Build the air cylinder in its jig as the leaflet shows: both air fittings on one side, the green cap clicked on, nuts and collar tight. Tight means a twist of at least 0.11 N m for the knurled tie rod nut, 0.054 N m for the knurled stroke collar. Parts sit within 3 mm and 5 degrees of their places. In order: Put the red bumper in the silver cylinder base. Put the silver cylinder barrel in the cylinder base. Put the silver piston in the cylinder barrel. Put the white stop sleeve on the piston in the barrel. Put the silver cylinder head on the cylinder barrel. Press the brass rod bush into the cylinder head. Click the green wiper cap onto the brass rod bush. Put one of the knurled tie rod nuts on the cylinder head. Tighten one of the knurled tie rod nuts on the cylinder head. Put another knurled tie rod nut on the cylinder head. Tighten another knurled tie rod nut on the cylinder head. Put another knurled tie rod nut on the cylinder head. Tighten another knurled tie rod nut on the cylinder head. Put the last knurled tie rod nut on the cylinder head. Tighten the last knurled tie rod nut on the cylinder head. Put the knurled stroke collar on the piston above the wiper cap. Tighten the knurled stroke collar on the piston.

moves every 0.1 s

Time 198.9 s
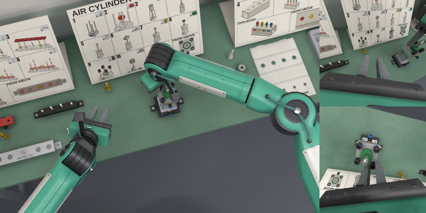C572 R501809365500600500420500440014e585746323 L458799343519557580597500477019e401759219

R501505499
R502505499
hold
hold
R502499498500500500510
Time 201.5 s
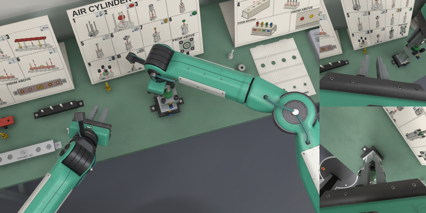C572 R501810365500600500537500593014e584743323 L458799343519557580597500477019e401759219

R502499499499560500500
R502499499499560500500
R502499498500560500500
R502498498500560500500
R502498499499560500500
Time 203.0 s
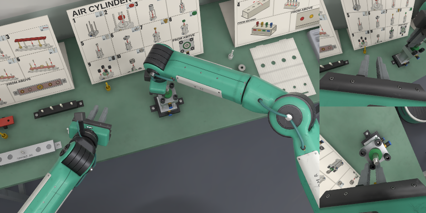C572 R501810365500600500484500401014e581734320 L458799343519557580597500477019e401759219

hold
hold
hold
R501497499
R500496499
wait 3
R501496498500500501510
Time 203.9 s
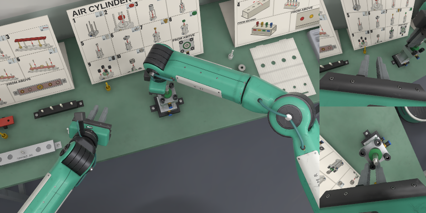C572 R501810365500600500484500401014e580734319 L458799343519557580597500477019e401759218

R501496498500500501505
hold
R502500499500500500500
R501499500500493500500
R500494500500481500500
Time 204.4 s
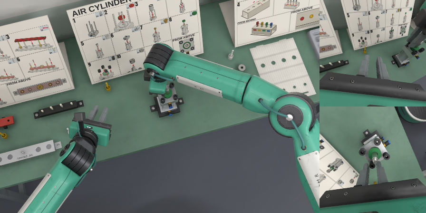C572 R500809365500600500488500401019e581733319 L458799343519557580597500477019e401759219

R500492500501467500500
R500494500501453500500
R501497499500445500500
R502498499500443500500
R502499500501443500500
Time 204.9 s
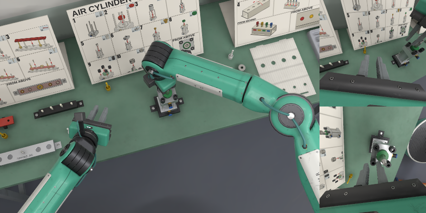C572 R500807365500600500566500425019e581736320 L458799343519557580597500477019e401759219

R502499499501442500500
R501499499501442500500e498506500
R501499499501443500500
R501499499500443500500
R502499499500442500500
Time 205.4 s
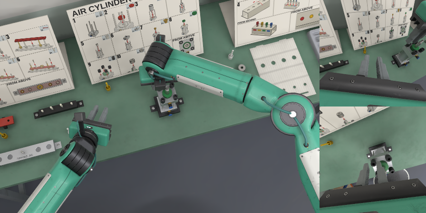C572 R500807365500600500598500522019e582738321 L458799343519557580597500477019e401759219

R502499499500442500500
R501499499501443500500
R501499499501442500500
R501499499500442500500
R502499499500442500500
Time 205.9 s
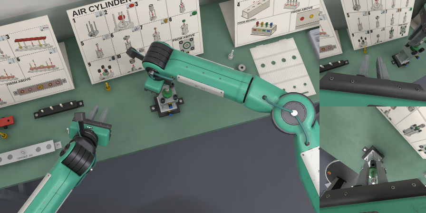C572 R500807365500600500528500596019e583742322 L458799343519557580597500477019e401759219

R501499499500442500500
R501499499500443500500e497503498
R501499499501443500500
R502498499501443501500
R502499499500442500500
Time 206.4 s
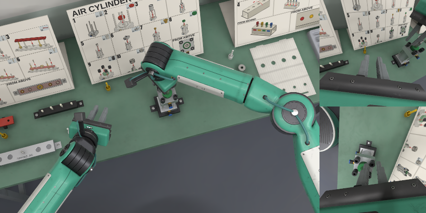C572 R500807365500600501429499570019e584743322 L458799343519557580597500477019e401759219

R502501499500442500500
R502505498500442500500
R503505498501443500500
R503504498501442500500
R503502499501450500500
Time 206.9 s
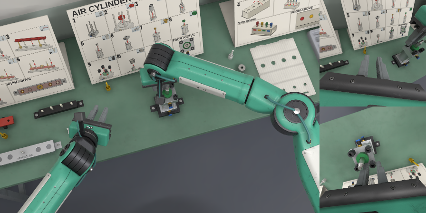C572 R500809365500600500404500471019e585746323 L458799343519557580597500477019e401759219

R502500499500465500500
R501499499500480500481
R501499499500492500500
hold
hold
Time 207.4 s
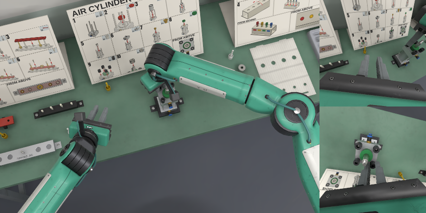C572 R501810365499600500420499440014e585747323 L458799343519557580597500477019e401759219

R501499499500514500500
R501499499500537500500
R501499499500554500500e495497498
R502499499500560500500
R502499499499560500500
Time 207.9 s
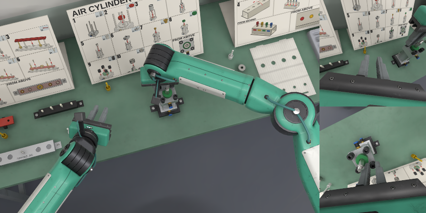C572 R500810365500600501400500505014e585746323 L458799343519557580597500477019e401759219

R502499499499560500500
R502499499499560500500
R502499499500560500500
R502499499500560500500e494497498
R503499499499560500500
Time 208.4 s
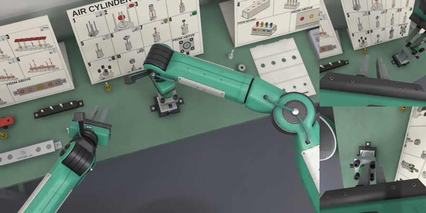C572 R500810365500600500460500592014e584744323 L458799343519557580597500477019e401759219

R503499498499560500500
R503499499500560500500
R502499499499560500500
R502499498499561500500e494496497
R502499498499560500500
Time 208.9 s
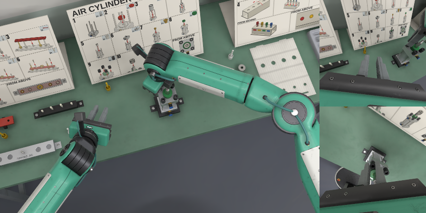C572 R500810365500600500565500576014e584741322 L458799343519557580597500477019e401759219

R502499498499560500500
R502499498499560500500
R502499498499561500500
R501499498499561500500
R501499498500560500500
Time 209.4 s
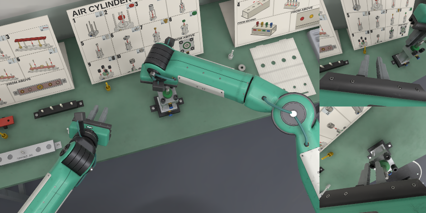C572 R501810365500600500597500474014e583739321 L458799343519557580597500477019e401759219

R501499498500560500500e493494496
R501499498499560500500
R501499498499560500500
R501499498499560500500
R501499498500551500500
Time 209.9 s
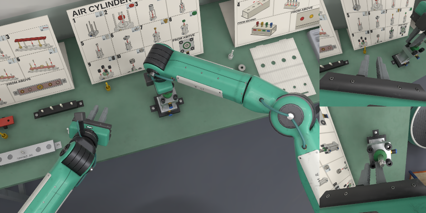C572 R501810365500600500520500402014e581735320 L458799343519557580597500477019e401759219

R501499498500536501500
R501499499500521501500
hold
R501499499500502500500
hold
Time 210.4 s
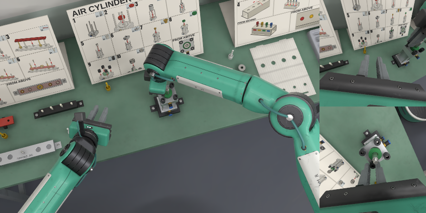C572 R501810365500600501484500401014e581733319 L458799343519557580597500477019e401759218

hold
R501499499500500500510
R501499499500500500505
hold
R502499499
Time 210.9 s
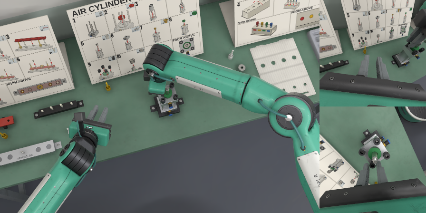C572 R500810365500600500484501401019e580733319 L457799343519557580597500477019e401759218

R502497499500493501500
R500493500500481501500
R500492500500467500500
R500494500500453500500
R501496500501445500500
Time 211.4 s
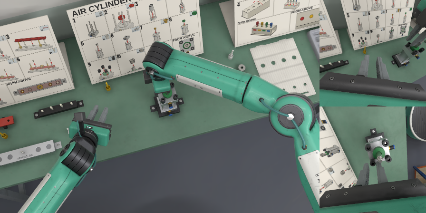C572 R500807365500600500529500404019e581735320 L458799343519557580597500477019e401759219

R501498500501443500500
R501499499501442500500
R502500499500442500500
R502499499500442500500
R501499499501443500500e496505500
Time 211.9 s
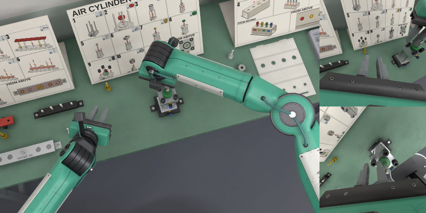C572 R500807365500600499598500479019e582738321 L458799343519557580597500477019e401759219

R501499499501442500500
R501499498501442500500
R502500499500443500500
R502499499500442500500
R501499499500443501500
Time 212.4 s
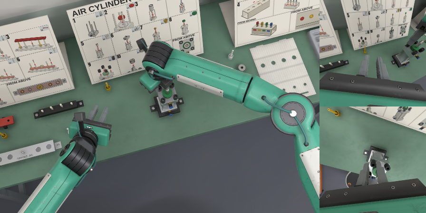C572 R500807365500600500565500576019e583741322 L458799343519557580597500477019e401759219

R501499499501442501500
R502499499501442500500
R502499499501442500500
R501499499500442500500
R501499499500443500500
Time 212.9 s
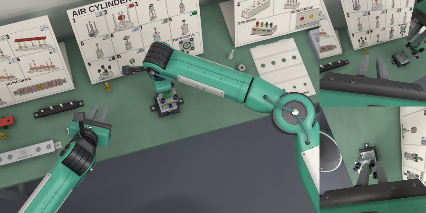C572 R500807365500600500465500594019e583743322 L458799343519557580597500477019e401759219

R501499499500442500500
R502499499501442500500e498502499
R502501499501442500500
R503504499500442500500
R503506498500442500500
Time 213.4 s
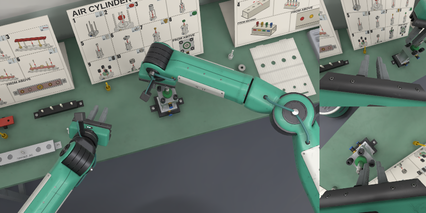C572 R500809365500600500401500513019e584745323 L458799343519557580597500477019e401759219

R503504499501443500500
R502502499501450500500
R502500498500465500500
R501499498500480500481
R501499499500492500500
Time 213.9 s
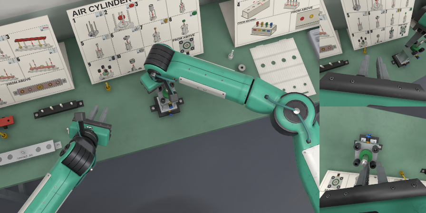C572 R501810365500600500419500441015e585747323 L458799343519557580597500477019e401759219

hold
hold
R501499499500514500500
R501499499500537500500
R501499499500554500500
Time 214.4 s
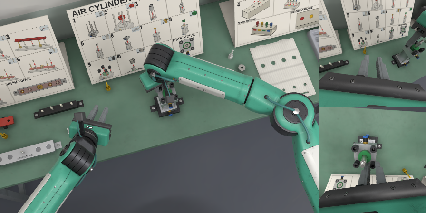C572 R501810364500600500408500461014e585747323 L458799343519557580597500477019e401759219

R502499499500560500500
R502499500500561500500e495496498
R502499500499560500500
R502499499500560500500
R502499499500560500500
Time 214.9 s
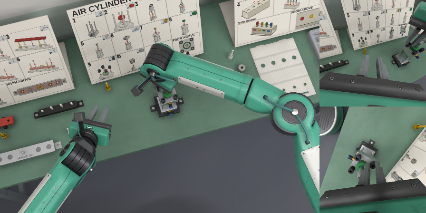C572 R500810365500600500424500565014e584745323 L457799343519557580597500477019e401759219

R502499499500561500500
R502499499500560500500
R502499499500560500500
R502499499499560500500
R502499498499560500500e496496497
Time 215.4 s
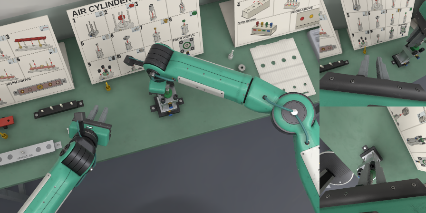C572 R500810365500600500525500597014e584743323 L458799343519557580597500477019e401759219

R502499498500561500500
R502499498500561500500
R502499499499561500500
R502499499499560500500
R502499498500560500500
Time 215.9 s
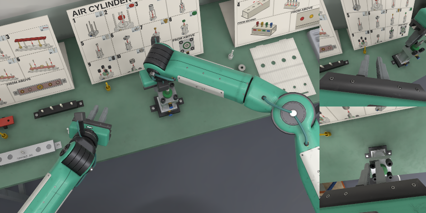C572 R500810365500600500598500520014e583740322 L458799343519557580597500477019e401759219

R502499498500561500500
R502499498499560500500e494495496
R501499498499560500500
R501499498499560500500
R501499498499560500500
